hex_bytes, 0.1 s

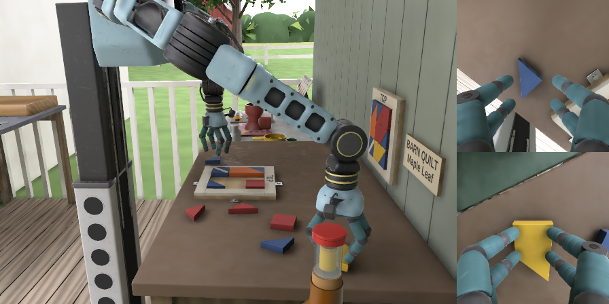R 202 410 684, 0 100 0, -89 0 46, 34, tips 19 -25 131, 19 25 130, -19 25 130, -19 -25 130. L -53 390 1328, 0 100 0, 67 -1 -75, 49, tips 19 32 131, 19 -33 131, -19 -32 131, -19 33 131. Base. Camera 446, -1 29 96, 100 3 0

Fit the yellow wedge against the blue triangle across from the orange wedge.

7C985379A802800737D318008008008008008008008008008008008008008008008008008008FD800800800800800800800800800800800800800800800
